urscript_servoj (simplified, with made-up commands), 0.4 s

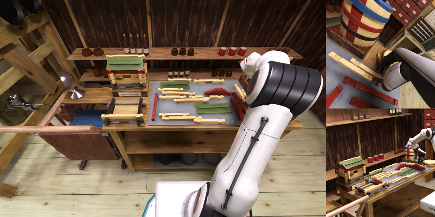R joints 27 28 87 -58 63 67, 609 -395 49, 0 1 -100, 1 -100 -1, 26, tips 21 43 176, 34 90 178, 9 90 178, -14 57 94, -30 55 85. Torso joints 369. Base. Camera 20 155 634, 67 0 -74, -1 -100 0
servoj([0.4642, 0.4885, 1.5269, -1.0137, 1.0974, 1.1771])
rq_move(207)
set_thumb([0.021, 0.043, 0.176])
set_index([0.034, 0.090, 0.178])
set_middle([0.009, 0.090, 0.178])
set_ring([-0.014, 0.057, 0.094])
set_little([-0.030, 0.055, 0.085])
set_torso([0.369])
set_base([0.000, 0.000, 0.0000])

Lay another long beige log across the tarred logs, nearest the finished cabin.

servoj([0.4635, 0.5022, 1.5420, -1.0208, 1.0715, 1.2106])
set_base([0.000, 0.000, 0.0003])
